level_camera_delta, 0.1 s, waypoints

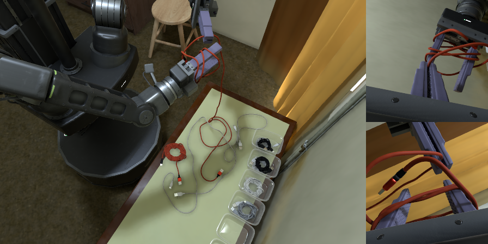R 87 536 511, 77 -14 62, 0 -98 -22, 59. L 67 497 540, 11 1 -99, -12 99 -1, 3. Camera 1045, 0 87 48, 100 0 0

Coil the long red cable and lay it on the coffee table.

R501500500500500500501 L507474487498498504497
